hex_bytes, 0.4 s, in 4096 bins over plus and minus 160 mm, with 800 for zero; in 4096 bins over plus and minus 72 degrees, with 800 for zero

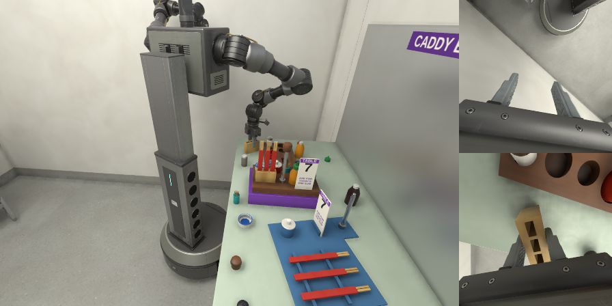R 136 634 1168, -1 100 -1, 42 0 -91, 34. L -175 225 1568, 1 100 0, -92 1 -40, 60. Base. Camera 1507, 0 51 86, 100 0 0

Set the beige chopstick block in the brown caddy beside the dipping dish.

8A96B65F97FB8039A5C10800800800800800800748800800800
